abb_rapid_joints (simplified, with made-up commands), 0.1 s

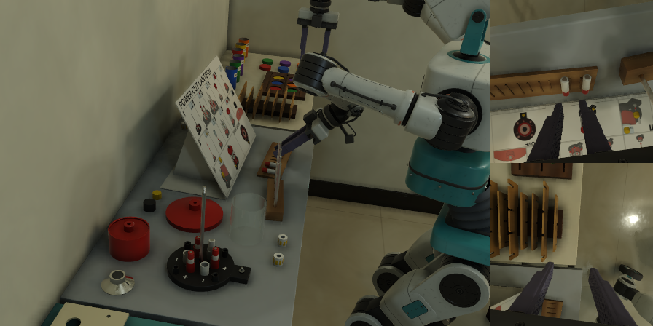R joints 120 29 -124 54 -58 91 92, 590 -303 239, 0 0 -100, -96 -27 0, 58. L joints 100 8 -120 110 -128 88 -49, 509 73 70, 68 25 -69, -35 94 0, 27. Torso joints 288. Base. Camera -83 1420 819, 41 -78 -48, -87 -50 7
T_ROB_R: MoveAbsJ [119.6,28.8,-124.3,53.7,-58.4,91.0,91.7], v10, fine, tool0;
T_ROB_R: g_MoveTo 58.3;
T_ROB_L: MoveAbsJ [100.4,8.2,-119.8,110.1,-128.3,87.7,-49.0], v10, fine, tool0;
T_ROB_L: g_MoveTo 26.6;
Set_torso [288.5];
Set_base [0.0,0.0,0.0];

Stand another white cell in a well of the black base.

T_ROB_R: MoveAbsJ [119.6,28.9,-124.3,53.7,-58.4,91.0,91.8], v10, fine, tool0;
T_ROB_L: MoveAbsJ [99.2,7.3,-122.2,111.0,-132.8,85.9,-48.9], v150, fine, tool0;
